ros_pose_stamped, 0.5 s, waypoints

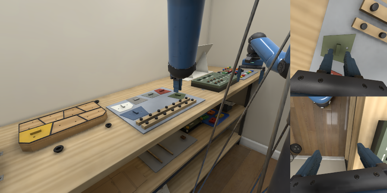R 456 -353 88, 0 0 -100, 74 67 0, 94. L 542 51 53, 0 0 -100, -66 75 0, 30. Base. Camera -266 372 364, 92 -13 -38, -17 -98 -6
right_pose: {position: {x: 0.4564, y: -0.3534, z: 0.0881}, orientation: {x: -0.406, y: -0.914, z: -0.001, w: 0.001}}
right_gripper: {position: 0.0940}
left_pose: {position: {x: 0.5420, y: 0.0506, z: 0.0535}, orientation: {x: -0.353, y: 0.936, z: 0.001, w: 0.000}}
left_gripper: {position: 0.0303}
base: {forward: 0.0000, left: 0.0000, turn_left: 0.000}

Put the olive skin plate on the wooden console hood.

right_pose: {position: {x: 0.4562, y: -0.3528, z: 0.0884}, orientation: {x: -0.406, y: -0.914, z: -0.001, w: 0.001}}
left_pose: {position: {x: 0.5423, y: 0.0481, z: 0.0330}, orientation: {x: -0.353, y: 0.936, z: 0.000, w: 0.000}}
base: {forward: 0.0000, left: 0.0001, turn_left: 0.000}
